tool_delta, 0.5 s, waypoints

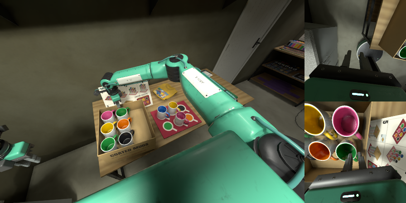R -241 551 462, -1 100 0, -50 0 86, 17. L -505 489 97, 0 100 0, 92 0 38, 26. Base. Head -22 48. Camera 799, 0 74 67, 100 0 0

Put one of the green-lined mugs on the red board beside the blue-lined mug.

R499502562500500499500 L500500500 B500500500
